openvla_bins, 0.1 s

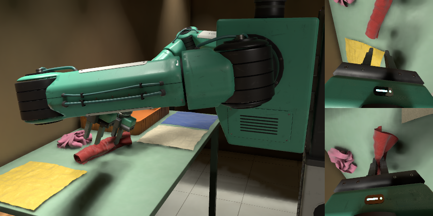R -193 132 1288, -31 88 36, 88 41 -25, 10. L -241 103 1088, -32 88 37, 87 42 -25, 35. Base. Camera 489, -1 -97 -26

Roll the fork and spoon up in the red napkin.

129 128 128 128 128 128 34 128 128 128 128 128 128 81 128 128 128
